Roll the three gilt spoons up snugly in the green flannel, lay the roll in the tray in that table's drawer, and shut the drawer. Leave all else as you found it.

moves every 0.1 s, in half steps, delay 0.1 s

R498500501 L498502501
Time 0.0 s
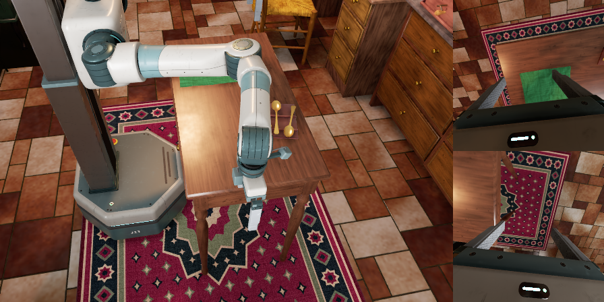C550 R519720384500600500518500402128e515658468 L533700611500600500517500402128e467644664

B499503499
B496512495
B492525491
B488539486
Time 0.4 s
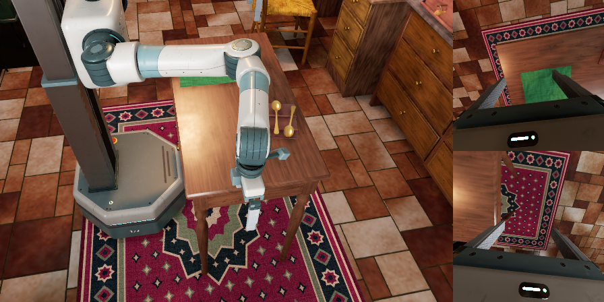C550 R517721384499600500517500401128e514658469 L533700612500600501516501401128e467644665

L494500509 B484549483
B482557480
B480561478
B480563477
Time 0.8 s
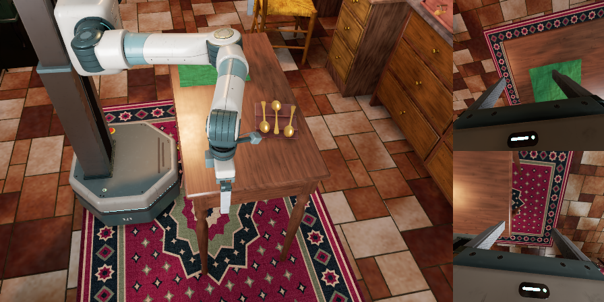C550 R499719398500600500512500401128e502658481 L526700624500600500512500401128e464644679

B481562477
B482559479
B484553481
B486543484
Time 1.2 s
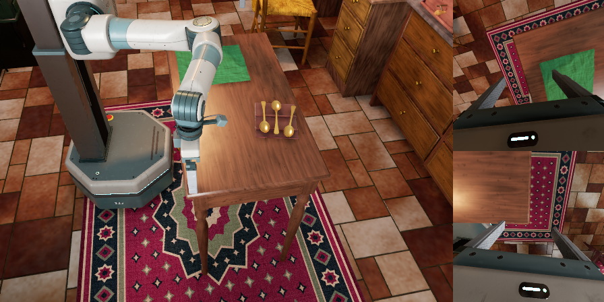C550 R476719416500600500505500400128e483658500 L519700640500600500505500400128e461644701

B490532488
B493519493
hold
hold
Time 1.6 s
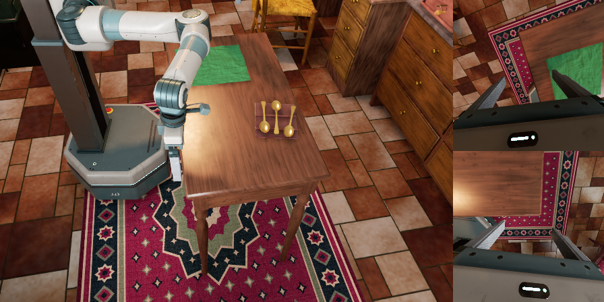C550 R468719423500600499502499400128e477658506 L517700646500600500502500400128e460644707

hold
hold
hold
hold
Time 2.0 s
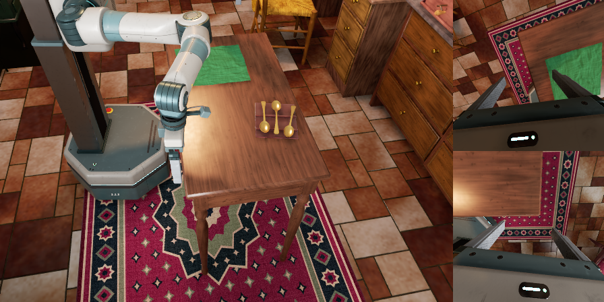C550 R469720422500600500502500400128e477658506 L517700645500600500502500400128e460644707

R496500499
R494502490498500501500
R489504477493500502500
R481504460488500505500
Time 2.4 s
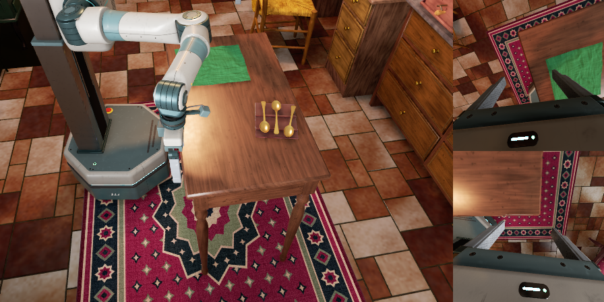C550 R468720421499600499502499400128e477658506 L517700645500600500502500400128e460644707

R472506439484498506500e497530479
R461504420477498509500e495538470
R451502401472498511500e492548459
R441496382467496516500e489558454
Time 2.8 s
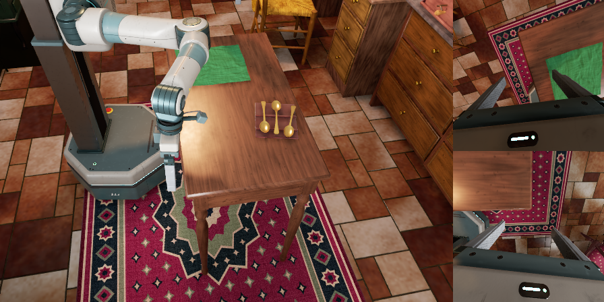C550 R464720412496599490503490401128e477662503 L517700645500600500502500400128e460644707

R433490367462496519500e485564447
R424480353457494522500e478570439 Le503502497
R414468342452492527500e474576433
R409452332448490532500e466582429
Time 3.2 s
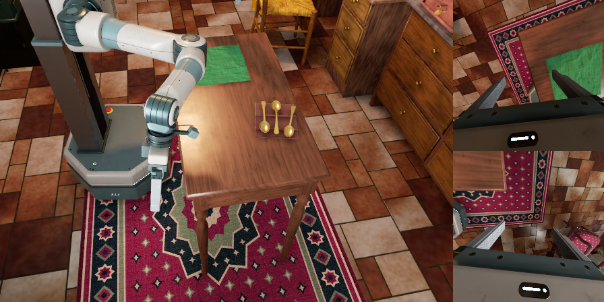C550 R454719391486595471508472404128e475671494 L517700645500600500502500400128e460645707

R404436327445486538500e458588423
R402418324444484541500e449588419
R405398323441482547500e440588419
R412378329439478553500e431586414
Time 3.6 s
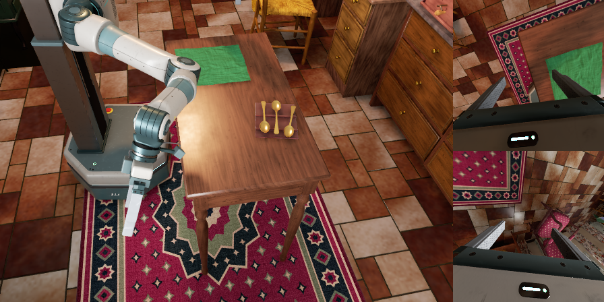C550 R439709364471578445522449417128e468684482 L517700645500600500502500400128e460645707

R422358336438476558500e421582412
R436340347439474563500e411578411
R455328361439472569500e403572411
R478320375440470573500e393564411 L498502501
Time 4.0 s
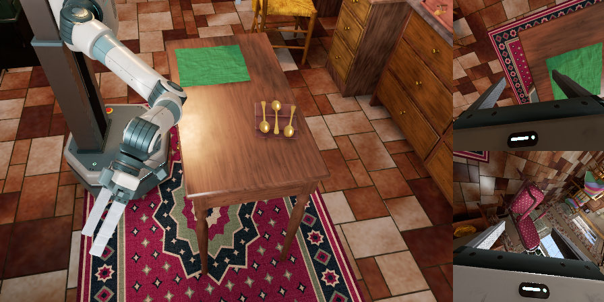C550 R427687338460545420549438439128e457696468 L517700645500600500502500400128e460645707

R503318391441468578500e388554414
R528322408444466583500e383542416
R550332424447464586500e379530417
R573346442451464589500e376518421
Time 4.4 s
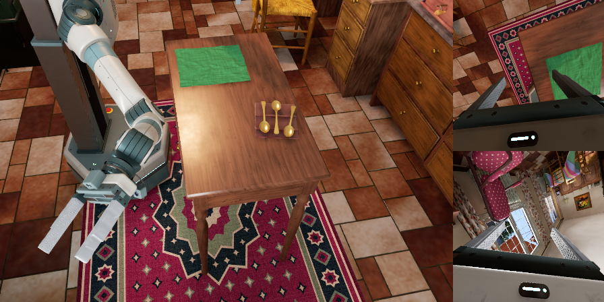C550 R428656319466497406585456471128e435706451 L517700645500600500502500400128e460645707

R592364455454464590500e378504428
R607386470458466590500e380488430
R617412480460466591500e383476433
R621438488464468592500e385464440
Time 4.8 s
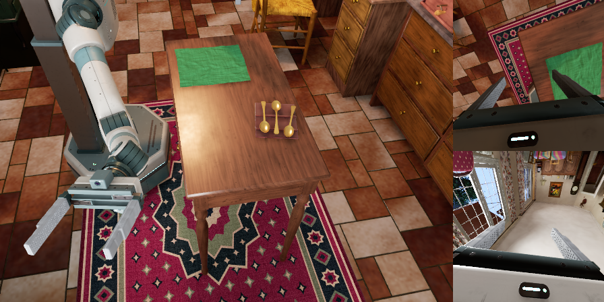C550 R441638312489468406599491491128e421707442 L517700645500600500502500400128e460645707

R621462494467468591500e394454448
R616484499471470588500e403442452
R609504503474472586500
R597520506477474583500
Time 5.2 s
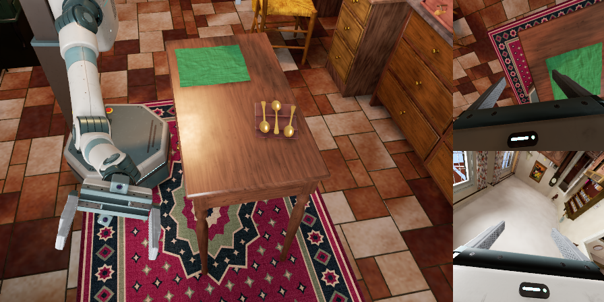C550 R460632311523455414592538504128e404701434 L517700645500600500502500400128e460645707

R585532507480476579500
R572540508483478576500
R560544509484480572500
R547546508485482566500
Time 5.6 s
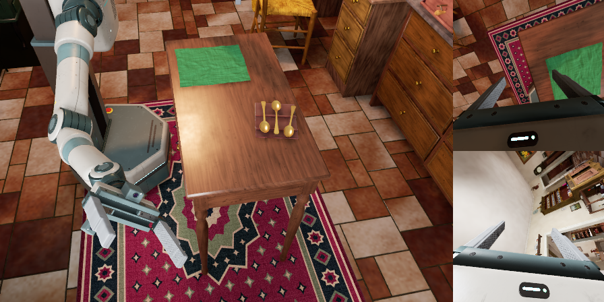C550 R474637311551462423567574508128e392691429 L517700645500600500502500400128e460645707

R535546507486484563500
R525542506490486557500
R516538508491490551500e477426494
R510534509492490546500e481430495 Le504498493
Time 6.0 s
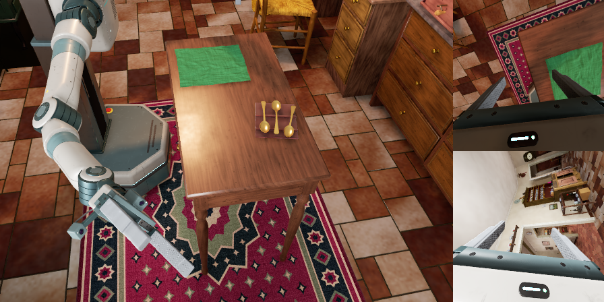C550 R480644311568476430538592506128e387681427 L517700645500600500502500400128e460645707

R506528510492492539500
R504524509494492533500
R500518508495494528500
R498514508496496522500
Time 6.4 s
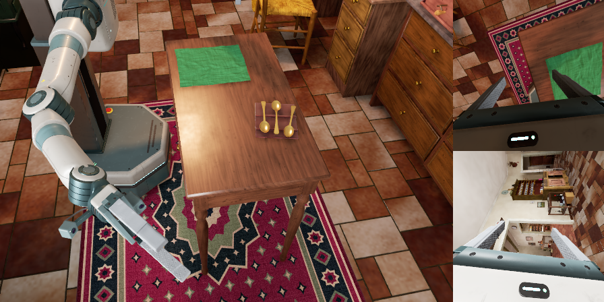C550 R482648312574489434518598503128e385672426 L517700645500600500502500400128e460645707

R496510507497496518500
R496506507
hold
hold
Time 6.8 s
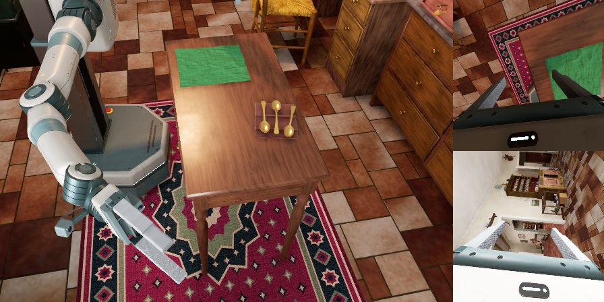C550 R482650312576495436508600502128e385667427 L517700645500600500502500400128e460645707

hold
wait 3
R496500507
R501498513498498501500
R509496521497496503500
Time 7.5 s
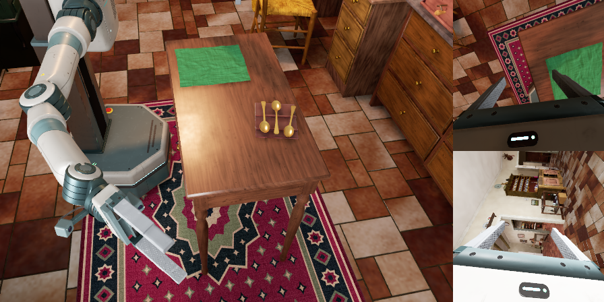C550 R482650312577495436508600502128e385667427 L517700645500600500502500400128e460645707

R519494532495492505500
R530490545494488507500
R538490555491484510500
R545488565491482512500
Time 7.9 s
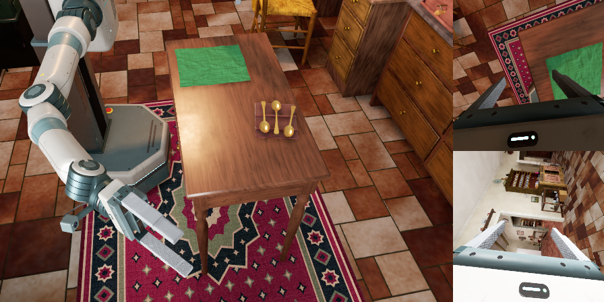C550 R487649317580496440504600499128e384666427 L517700645500600500502500400128e460645707

R551488577488478515500
R556488589487476517500e494480500
R559492600485472519500e491476502
R558496612482470520500
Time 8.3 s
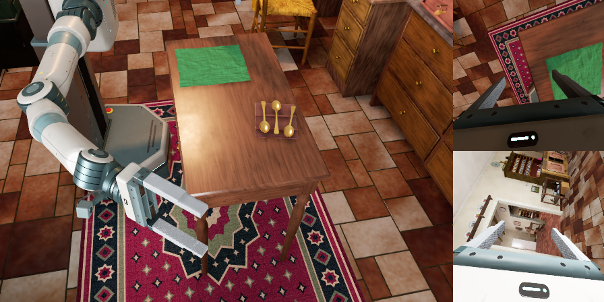C550 R495648327586499449497600494128e384665427 L517700645500600500502500400128e460645707

R556502622480468522500
R552506629479466526500
R548512636479464528500
R540520642476462529500
